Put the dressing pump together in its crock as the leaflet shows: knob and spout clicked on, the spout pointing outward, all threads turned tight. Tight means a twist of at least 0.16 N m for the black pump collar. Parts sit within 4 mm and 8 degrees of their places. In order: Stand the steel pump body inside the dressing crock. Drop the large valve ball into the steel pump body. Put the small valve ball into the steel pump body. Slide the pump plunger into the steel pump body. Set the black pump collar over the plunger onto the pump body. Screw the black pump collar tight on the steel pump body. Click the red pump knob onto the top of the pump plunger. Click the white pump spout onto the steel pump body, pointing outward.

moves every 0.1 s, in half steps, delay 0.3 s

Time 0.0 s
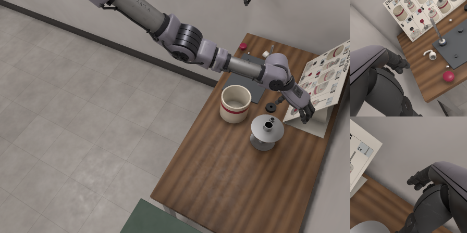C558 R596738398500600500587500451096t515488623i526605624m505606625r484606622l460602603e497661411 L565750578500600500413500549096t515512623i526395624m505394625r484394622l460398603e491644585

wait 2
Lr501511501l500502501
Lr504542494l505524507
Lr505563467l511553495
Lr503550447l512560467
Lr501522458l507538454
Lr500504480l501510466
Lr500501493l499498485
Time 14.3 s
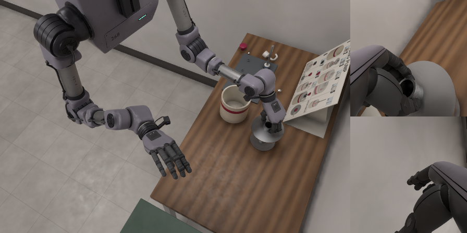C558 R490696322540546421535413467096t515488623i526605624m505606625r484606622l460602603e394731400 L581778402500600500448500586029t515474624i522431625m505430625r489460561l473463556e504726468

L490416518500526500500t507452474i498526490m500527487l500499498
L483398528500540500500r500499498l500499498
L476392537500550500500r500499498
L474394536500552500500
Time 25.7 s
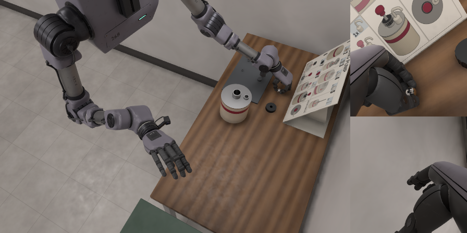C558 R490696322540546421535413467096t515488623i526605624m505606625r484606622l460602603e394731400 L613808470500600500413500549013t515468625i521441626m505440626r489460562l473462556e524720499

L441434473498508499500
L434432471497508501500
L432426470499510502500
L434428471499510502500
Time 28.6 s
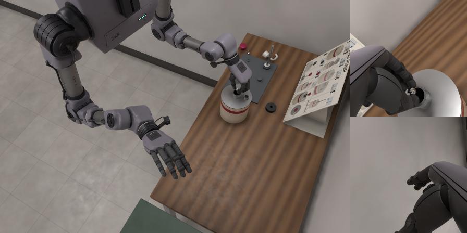C558 R490696322540546421535413467096t515488623i526605624m505606625r484606622l460602603e394731400 L552765442500600500428500569013t515468625i521441626m505440626r488459560l473462555e471729507

hold
Lt501496499i500502499m500501499
Lt500501500i500501500m500501500
Li500499500m500499500
hold
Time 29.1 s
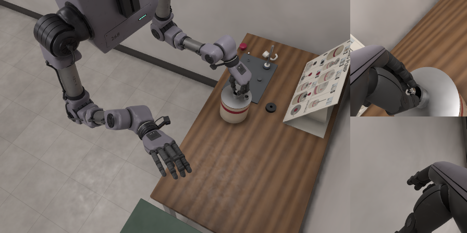C558 R490696322540546421535413467096t515488623i526605624m505606625r484606622l460602603e394731400 L552767442500600500428500569013t515468625i521441626m505440626r488459560l473462555e471729507

Lt500501500i500499500m500498500
Li500498500m500498500
Lt500505500i500495500m500495500
Lt500507499i501491499m500493499r500501503l500501502
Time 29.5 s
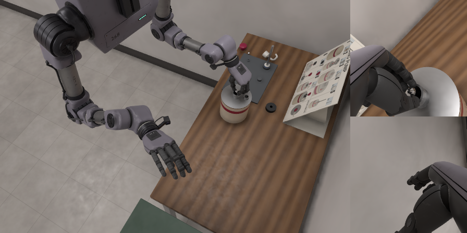C558 R490696322540546421535413467096t515488623i526605624m505606625r484606622l460602603e394731400 L552767442500600500428500569016t514470625i522439626m505439626r488459560l473462555e471729507

Lt500504499i501493499m500495500r500501504l500501503
Li500496499r500501504l500501503
Lr500500503l500500502
Lt501499500i500501500
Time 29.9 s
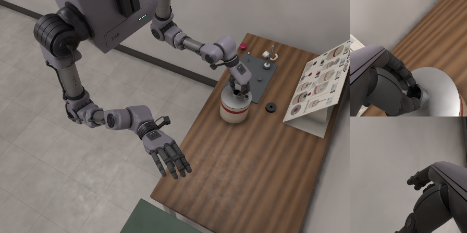C558 R490696322540546421535413467096t515488623i526605624m505606625r484606622l460602603e394731400 L552767442500600500428500569027t514475625i522433626m505433625r489460562l473462556e471729507

Ll500500501
hold
L500494500
L500484500
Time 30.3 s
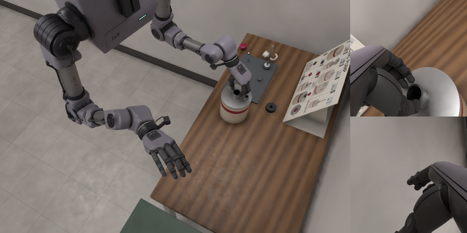C558 R490696322540546421535413467096t515488623i526605624m505606625r484606622l460602603e394731400 L552767442500600500428500569028t515475624i522432625m505432626r489460566l473463559e471729507

L500480500
hold
hold
hold
Lt500501501i500498501m500501499
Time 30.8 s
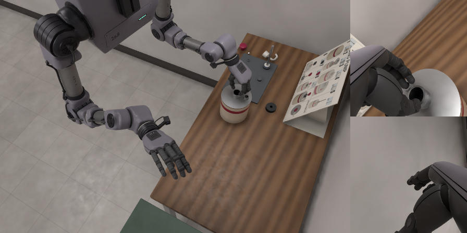C558 R490696322540546421535413467096t515488623i526605624m505606625r484606622l460602603e394731400 L552764442500600500428500569028t515475624i522432625m505432626r489460566l473463559e471729506

Lt499509502i501489502m500508494
Lt499522502i502476502m500519478
Lt500531499i503470499m500521463
Lt501528497i503476497m500513461
hold
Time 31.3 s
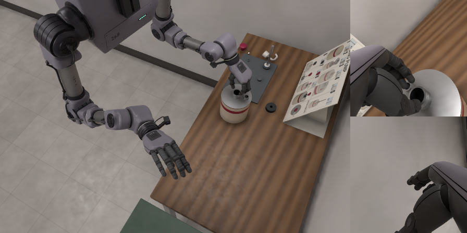C558 R490696322540546421535413467096t515488623i526605624m505606625r484606622l460602603e394731400 L552764442500600500428500569034t515480626i523425627m505437621r489460566l473463559e471729506

Lm500503490
Lm500501494
Lm500501496
hold
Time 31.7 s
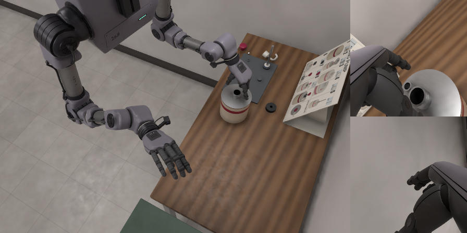C558 R490696322540546421535413467096t515488623i526605624m505606625r484606622l460602603e394731400 L552764442500600500428500569071t515511623i526396625m505455579r489460566l473463559e471729506

L505500512501498498500t500492501i500503501
L515500534503494499500t500489501i500506501
L527504563503490499500t499487501i499509501
L535512582505486497500t499489500i499510500
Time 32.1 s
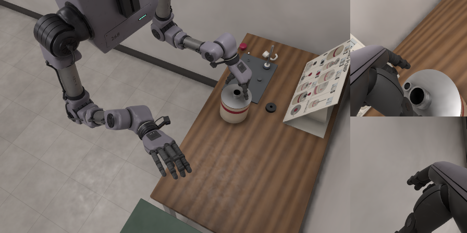C558 R490696322540546421535413467096t515488623i526605624m505606625r484606622l460602603e394731400 L552764442500600500428500569071t515512623i526396625m505457574r489460566l473463559e472729507

L539520590505484497500t500489500i499510499
L541528590505484497500t500489500i499510500
L539536590506484495500t500489500i499510500
L536544587506482495500t500489500i499510500
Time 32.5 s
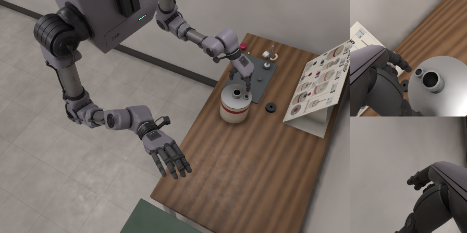C558 R490696322540546421535413467096t515488623i526605624m505606625r484606622l460602603e394731400 L558766456501600502422499563049t515496624i525408626m505457574r489460566l473463559e481722528

L535548584505482497500t500490500i499511500
L537550583503484497500t500492500i499511500
L538550585504484495500t500493500i499511500
L535550584506484495500t500493500i499506500
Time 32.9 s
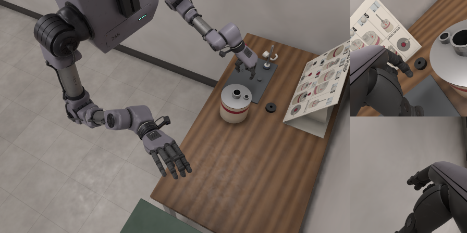C558 R490696322540546421535413467096t515488623i526605624m505606625r484606622l460602603e394731400 L567774474503600506415499553029t515483624i523421626m505457574r489460566l473463559e489712544

L533550582506484495500t500497500i499506500
L536550580506484495500t500496500
L532544573505484497500t500497499i499505499m500500499
L526536558505488497500t500499500i500501500m500499500
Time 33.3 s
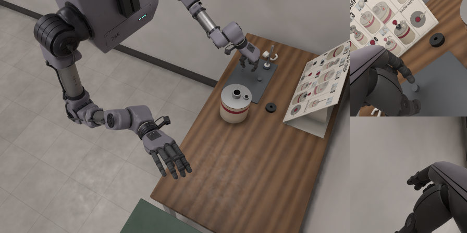C558 R490696322540546421535413467096t515488623i526605624m505606625r484606622l460602603e394731400 L575784492504599510410499543015t515474625i522432626m505457574r489460566l473463559e494707549

L517524539503492497500t500499500m500500501
L507510517m500500501
hold
L500500500
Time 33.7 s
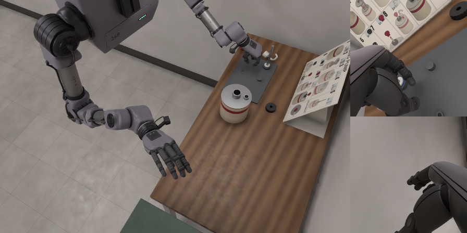C558 R490696322540546421535413467096t515488623i526605624m505606625r484606622l460602603e394731400 L581793507505599513406500534010t515471624i522436626m505456574r489460566l473463559e496707548

hold
hold
B499501500
B494507500
B485518500
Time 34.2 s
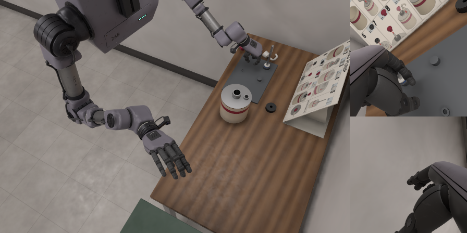C558 R490696322540546421535413467096t515488623i526605624m505606625r484606622l460602603e394731400 L582794508505599513405501533010t515471624i522435626m505456575r489460566l473463559e496707548

B474530500
B467538499
B464541499
B465539499
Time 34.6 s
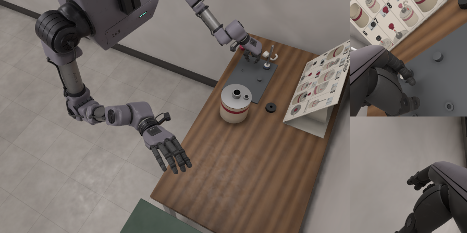C558 R490696330540546421535413467096t515488623i526605624m505606625r484606622l460602603e394731409 L582794516505599513405501533010t515471624i522435626m505456575r489460566l473463559e496707557

B471532499
B481522500
hold
hold
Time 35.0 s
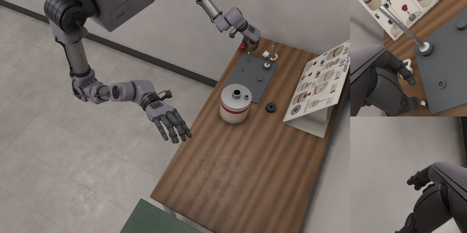C558 R490697353540547421535413466096t515488623i526605624m505606625r484606622l460602603e395731430 L583794539505599514406500533010t515471624i522435626m505456575r489460566l473463559e497707578

hold
hold
hold
hold
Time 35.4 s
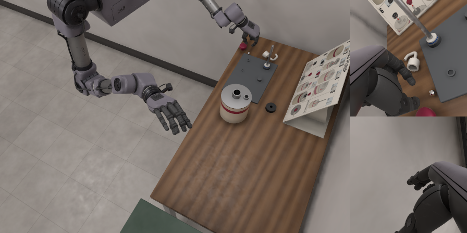C558 R491696355540546421535413467096t515488623i526605624m505606625r484606622l460602603e395731433 L583794540505599513406501533010t515471624i522435626m505456575r489460566l473463559e497707581

hold
hold
hold
L501516496499500497500i500501500
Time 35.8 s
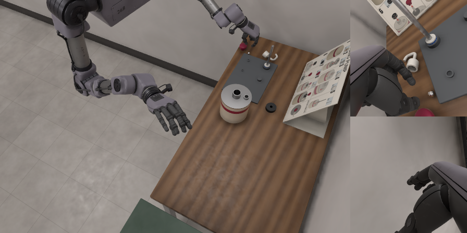C558 R491696355540546421535413467096t515488623i526605624m505606625r484606622l460602603e395731433 L583794541505599513406501533010t515471624i522435626m505456575r489460566l473463559e497707581

L500532492497498495500
L499540489497498495500
L500542492497500495500
L503538497
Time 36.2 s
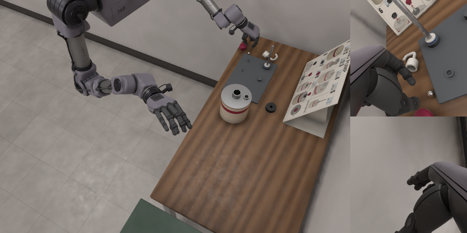C558 R491696355540546421535413467096t515488623i526605624m505606625r484606622l460602603e395731433 L583797540507599513405502532010t515471624i522436626m505456575r489460566l473463559e496710578

L502534501
L501530503
L501528503
L502518501
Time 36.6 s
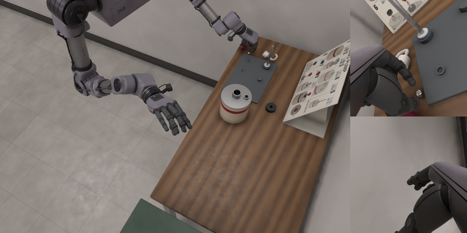C558 R491696355540546421535413467096t515488623i526605624m505606625r484606622l460602603e395731433 L584805539509599511405505532010t515471624i522436626m505456575r489460566l473463559e495715571

hold
hold
L501502503500498506500t500498500i500503500
L504502501500498513500t500495500i499506500
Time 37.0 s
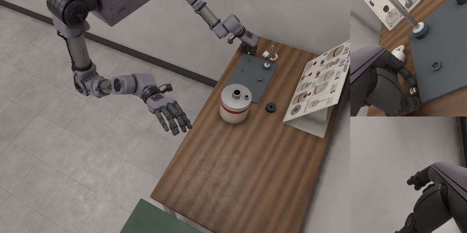C558 R491696355540546421535413467096t515488623i526605624m505606625r484606622l460602603e395731433 L584809539509599512406505532010t515471624i522436626m505456575r489460566l473463559e495717569

L504500499501500511500
L497502501t500496500i499506500
Lt500496500i499507499
Lt500499500i499504499
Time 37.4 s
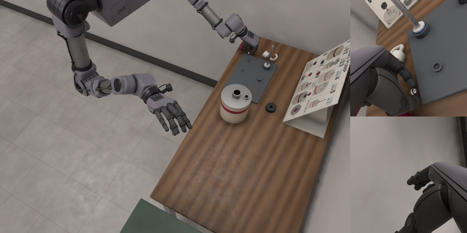C558 R491696355540546421535413467096t515488623i526605624m505606625r484606622l460602603e395731433 L585808539503599511405499532004t515467624i522441626m505456575r489460566l473463559e497717568

Lt501497499i500505498m500500498r500500499l500500499
Lm500500497r500500497l500500498
Lm500500497
Lm500500497r500500497l500499498
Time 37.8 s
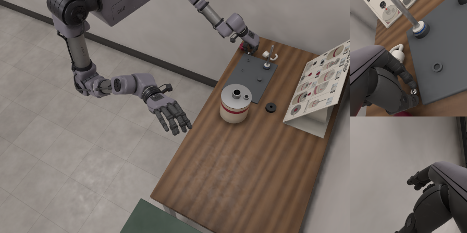C558 R491696355540546421535413467096t515488623i526605624m505606625r484606622l460602603e395731433 L585808539502599512405499532003t514467625i521443626m505456574r489460566l473463559e497717568

L497502501
L497498501
L497492501
L500484500
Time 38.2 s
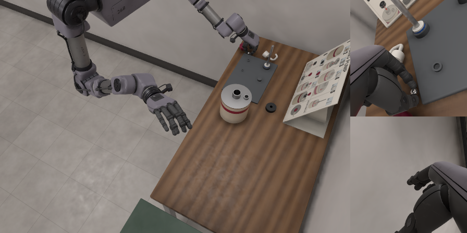C558 R491696355540546421535413467096t515488623i526605624m505606625r484606622l460602603e395731433 L585808539502599512405499532003t515467624i521443626m505456570r489460562l473462557e497717568

L501480498
L501486498
hold
hold
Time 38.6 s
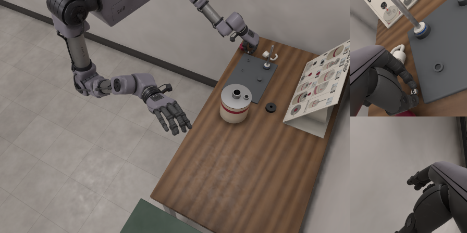C558 R491696355540546421535413467096t515488623i526605624m505606625r484606622l460602603e395731433 L584806539502599512405498532003t515467624i521443626m505456570r489460562l473462557e497715571

hold
hold
hold
L501500498
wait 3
L497480484500506500500
L494458467499514502500
L490454445499524502500
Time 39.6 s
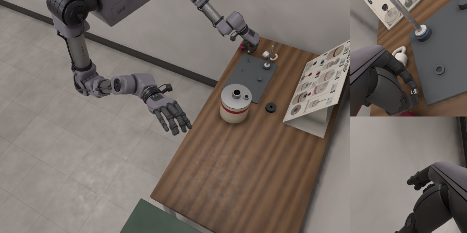C558 R491696355540546421535413467096t515488623i526605624m505606625r484606622l460602603e395731433 L584805539502599512405498532003t515467624i521443626m505456570r489460562l473462557e497715571

L486460424499534504500
L483464415497536503500
L486462412497538503500
L487464414497538503500
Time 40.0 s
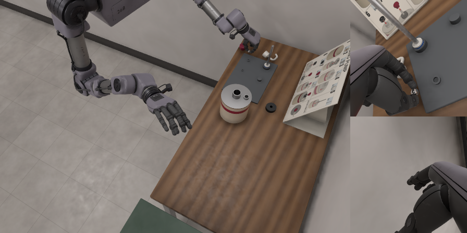C558 R491696355540546421535413467096t515488623i526605624m505606625r484606622l460602603e395731433 L583798531503599511410498544003t515467624i521443626m505456570r489460562l473462556e497714573

L486464412497538503500
L484464416497536503500
L484462416499536504500
L487462414499536504500
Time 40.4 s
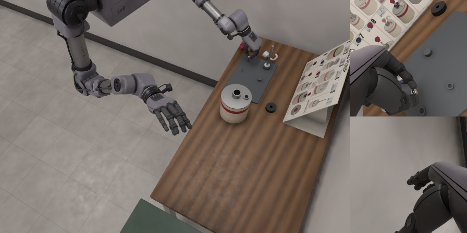C558 R491696355540546421535413467096t515488623i526605624m505606625r484606622l460602603e395731433 L579790512504600509426497567003t515467624i521443626m505456570r489460562l473462556e498716569

L487464414496536505500
L485464414496538505500
L486464416497536503500
L486464416497536503500
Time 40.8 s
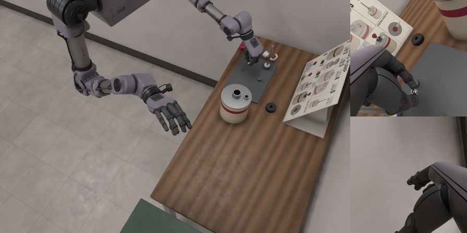C558 R491696355540546421535413467096t515488623i526605624m505606625r484606622l460602603e395731434 L576782494504600507446496584003t515467624i521443626m505456570r489460562l473462556e500721561

L484462416499536504500
L485462414499538504500
L486462412497538503500
L486464416497536503500
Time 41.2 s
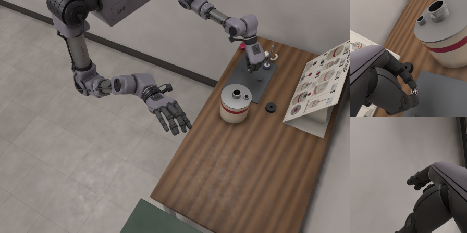C558 R491696355539546421535413467096t515488623i526605624m505606625r484606622l460602603e395731434 L573775476503600504470497595003t515467624i521443626m505456570r489460562l473462556e503726546

L486464416499534504500
L485464414499536504500
L486464418499536504500
L488470431499530504500
